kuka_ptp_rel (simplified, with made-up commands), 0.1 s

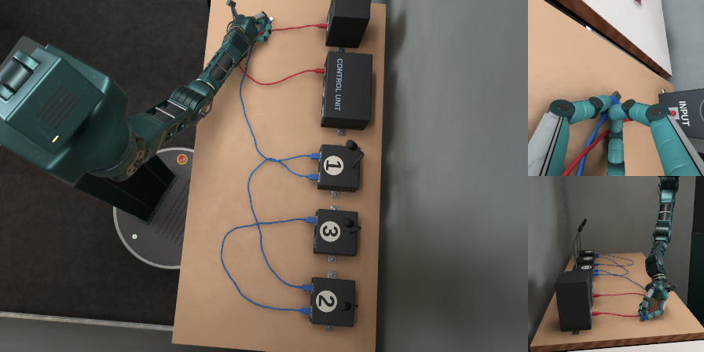R joints -91 35 45 34 -41 43, 74 661 21, 27 81 -53, 90 -3 43, 5, tips 0 -16 151, -2 -1 142, -13 8 151. Torso joints 682. Base. Camera 483 -72 1487, -10 18 -98, 87 49 0

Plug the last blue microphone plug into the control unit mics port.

PTP_REL {A1 -0.78, A2 -1.60, A3 3.88, A4 -1.81, A5 -1.50, A6 2.63}
GRIP(21.2)
SET_index({index_x 1.3, index_y 0.6, index_z 1.4})
